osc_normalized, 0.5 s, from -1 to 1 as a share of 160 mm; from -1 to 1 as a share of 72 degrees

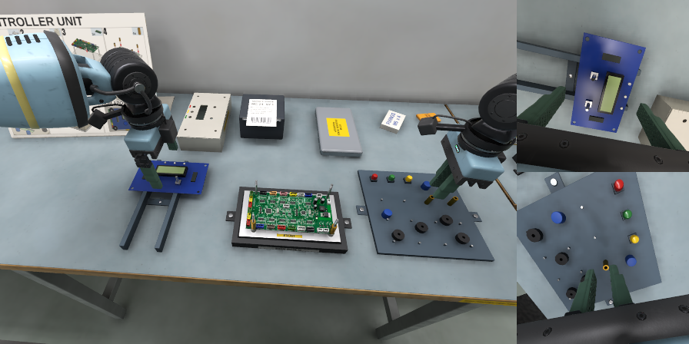R 534 -344 870, -1 0 -100, 99 -15 -1, 21. L 562 241 867, -1 0 -100, 100 -1 -1, 105. Base. Head 4 50. Camera 197 5 1289, 64 5 -77, 7 -100 0

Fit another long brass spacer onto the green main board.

[0.010, -0.038, -0.061, 0.000, 0.000, -0.003, 0.62, 0.000, 0.000, 0.000, 0.000, 0.000, 0.000, -0.91, 0.000, 0.000, 0.000, 0.000, 0.000]
